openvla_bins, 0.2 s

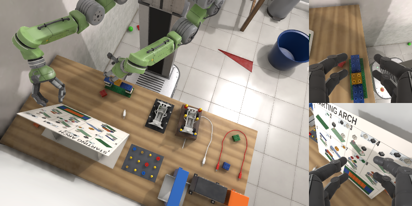R -435 -14 868, 15 88 46, -96 24 -14, 50, tips 18 -33 147, 18 33 147, -18 33 147, -18 -33 147. L -212 -164 1024, -57 -2 82, 50 -81 32, 50, tips 18 33 147, 18 -33 147, -18 -33 147, -18 33 146. Base. Camera 1088, 5 -34 -94

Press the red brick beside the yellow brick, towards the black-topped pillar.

128 128 128 128 128 128 101 128 128 128 128 128 128 128 128 128 128 128 128 112 141 128 129 134 154 102 128 128 128 128 128 128 128 128 128 128 128 128 128 128 128
